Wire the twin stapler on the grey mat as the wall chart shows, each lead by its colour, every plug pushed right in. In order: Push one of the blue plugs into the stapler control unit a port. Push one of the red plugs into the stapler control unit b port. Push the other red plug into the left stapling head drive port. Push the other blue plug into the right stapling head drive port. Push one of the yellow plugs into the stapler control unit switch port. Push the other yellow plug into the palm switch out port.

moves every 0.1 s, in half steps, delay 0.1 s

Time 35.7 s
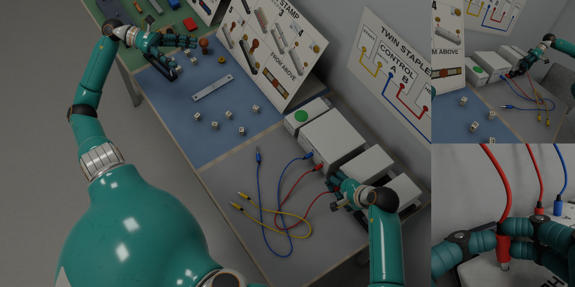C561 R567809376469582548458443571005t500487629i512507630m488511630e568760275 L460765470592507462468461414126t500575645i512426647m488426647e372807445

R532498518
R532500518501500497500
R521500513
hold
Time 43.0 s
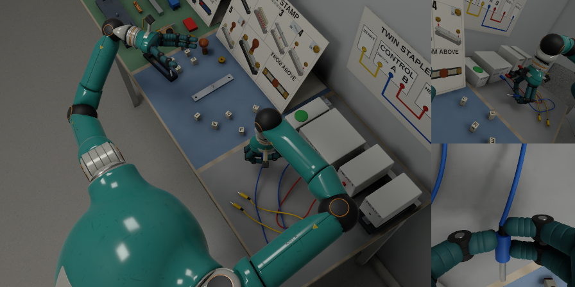C561 R520814402495600504400495506005t500488628i512509630m488511631e560756332 L460765471592507462468461414126t500575645i512426647m488426647e372807445

R560466434510536517500
R565472429512540521500
R566478427512540521500e531498368
R567486424512538521500e515494366
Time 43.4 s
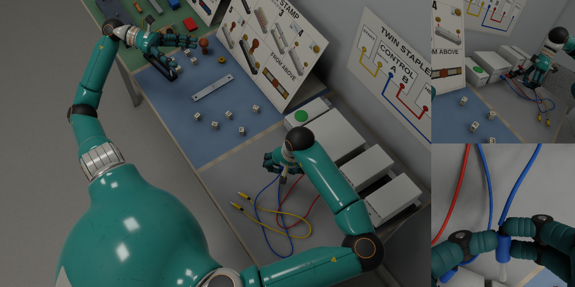C561 R533807388483597516408479532005t500488628i512509630m488511631e569755305 L460765471592507462468461414126t500575645i512426647m488426647e372807445

R567490424511536519500
R567494424510534517500
R567498424509532516500
R567504424507530516500
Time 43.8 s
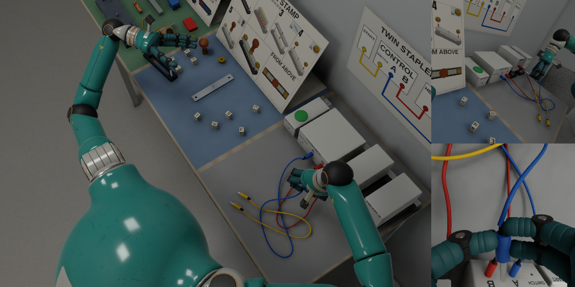C561 R547805371476592530423463553005t500488628i512509630m488511631e567754277 L460765471592507462468461414126t500575645i512426647m488426647e372807445

R568504426507528516500
R565506429508526514500
R561508435508524512500
R558508448505520511500
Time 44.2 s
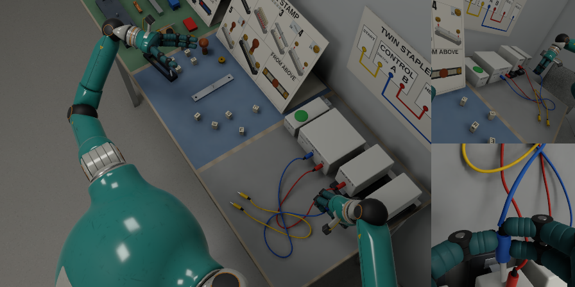C561 R562806356474587541441452564005t500488628i512509630m488511631e560752257 L460765471592507462468461414126t500575645i512426647m488426647e372808445

R550510460503514507500
R540512471502510504500
R530510480502506504500
R516504491
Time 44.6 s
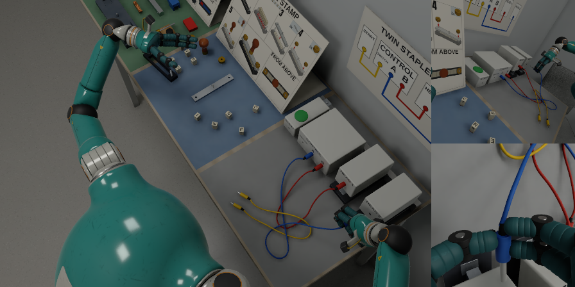C561 R572808348474585546450447569005t500488628i512509630m488511631e557751253 L460765471592507462468461414126t500575645i512426647m488426647e372808445

R505502496
hold
hold
hold
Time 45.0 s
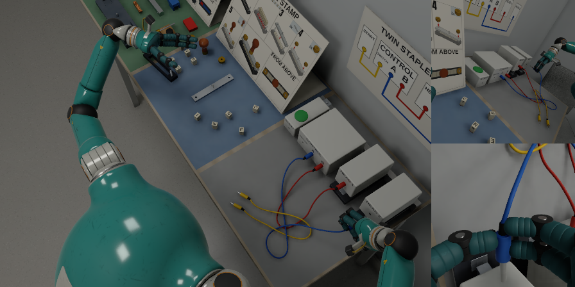C561 R573808347473584547451446569005t500488628i512509630m488511631e557751253 L460765471592507462468461414126t500575645i512426647m488426647e372807445

R511498506500502500500
R522498510
R520502511
R513506510
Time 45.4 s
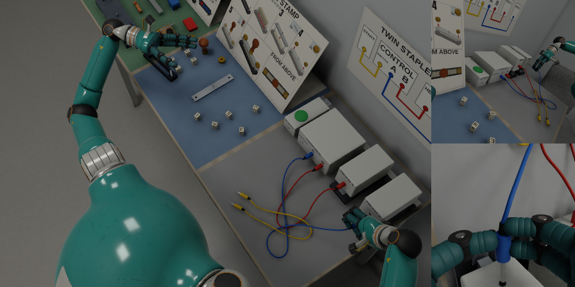C561 R576808348473584547452446569005t500488628i512509630m488511631e558753255 L460765471592507462468461414126t500575645i512426647m488426647e372807445

R509506511
R509506511
R510504508
R512500508
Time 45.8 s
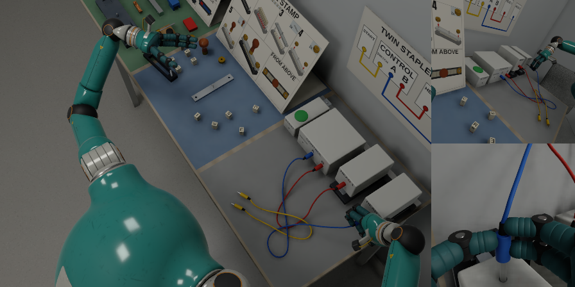C561 R579809350473584547451446569005t500488628i512509630m488511631e560754257 L460765471592507462468461414126t500575645i512426647m488426647e372807445

R517498510e507496515
R518498512e510502517
R524498514e511508519
R527502516e513510525
